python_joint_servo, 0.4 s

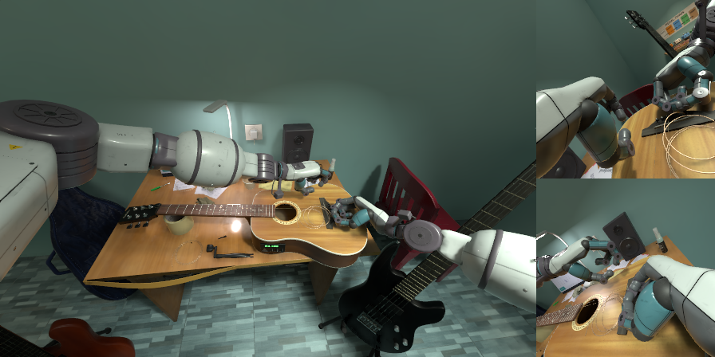R joints 39 75 -40 115 102 -4 36, 635 -269 102, 17 88 -43, 98 -20 -4, 0, tips 26 51 131, 28 64 134, 9 54 87. L joints 120 17 -118 87 47 8 44, 746 -245 132, 13 -49 -86, -22 83 -51, 7, tips 24 -39 133, 27 -78 135, 9 -55 93. Torso joints 423. Base. Head -6 40. Camera 225 -8 635, 76 -8 -64, -10 -99 0
right.servo_j([0.685, 1.315, -0.698, 2.011, 1.775, -0.073, 0.635])
right.gripper.move(0.000)
right.move_thumb(0.026, 0.051, 0.131)
right.move_index(0.028, 0.064, 0.134)
right.move_middle(0.009, 0.054, 0.087)
left.servo_j([2.093, 0.292, -2.068, 1.524, 0.823, 0.134, 0.760])
left.gripper.move(0.007)
left.move_thumb(0.024, -0.039, 0.133)
left.move_index(0.027, -0.078, 0.135)
left.move_middle(0.009, -0.055, 0.093)
torso.move(0.423)
base.move(0.000, 0.000, 0.000)
head.move(-0.100, 0.700)

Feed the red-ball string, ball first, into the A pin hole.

right.servo_j([0.604, 1.374, -0.570, 2.050, 1.883, -0.102, 0.582])
right.move_thumb(0.028, 0.067, 0.122)
right.move_index(0.031, 0.049, 0.124)
right.move_middle(0.009, 0.053, 0.081)
left.servo_j([2.093, 0.291, -2.068, 1.522, 0.823, 0.134, 0.760])
left.move_index(0.027, -0.078, 0.136)
head.move(-0.101, 0.700)
